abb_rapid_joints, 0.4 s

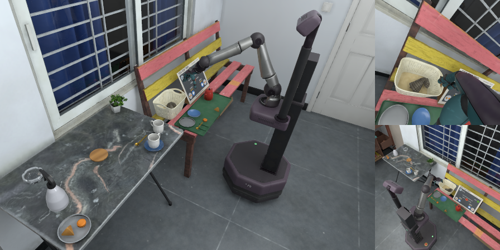R joints -5 31 24 88 -55 47 78, 618 152 854, 0 0 -100, 93 -37 0, 96, tips 15 -14 122, 21 106 124, 4 107 125, -12 106 121, -28 104 102. Torso joints 501. Base. Camera -83 1655 1771, 33 -72 -62, -88 -46 7
MoveAbsJ [-4.8,30.7,24.0,88.5,-54.6,47.5,77.6], vmax, fine, tool0;
g_MoveTo 96.0;
Set_thumb [14.9,-14.2,121.8];
Set_index [21.0,106.0,124.0];
Set_middle [3.9,106.8,124.9];
Set_ring [-12.1,105.9,121.5];
Set_little [-28.0,103.9,102.4];
Set_torso [500.9];
Set_base [0.0,0.0,0.0];

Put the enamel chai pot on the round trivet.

MoveAbsJ [6.7,30.8,19.5,99.2,-59.3,28.0,71.9], vmax, fine, tool0;
Set_thumb [15.0,-10.0,123.5];
Set_index [21.0,104.5,124.9];
Set_middle [4.1,104.7,125.9];
Set_ring [-12.2,106.4,121.6];
Set_little [-27.9,104.6,102.3];
Set_base [-0.1,0.0,0.0];
